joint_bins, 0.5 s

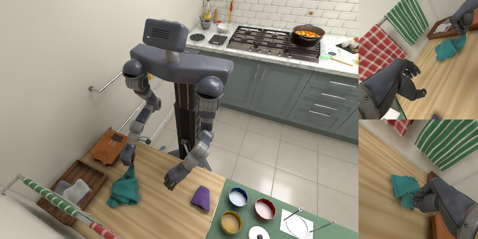R joints -4 -18 -13 121 -20 -61 22, 391 -145 923, 14 -1 -99, 99 -8 14, 0, tips 15 38 125, 23 50 126, 4 49 125, -13 47 122, -28 49 109. L joints 15 -1 -2 125 33 -88 -38, 400 159 1003, 14 -10 -98, -81 56 -18, 47, tips 15 -16 125, 21 -78 125, 4 -78 125, -13 -78 122, -28 -80 109. Torso joints 682. Base. Camera 705 397 1899, -57 -33 -75, -44 90 -6

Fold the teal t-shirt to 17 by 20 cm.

123 143 125 159 137 107 108 0 128 128 128 128 128 128 128 128 128 128 128 128 128 128 128 128 128 128 128 128 128 128 125 128 128 128 128 128 128 128 128 128 128 128 128 128 128 128 128 128 128 128
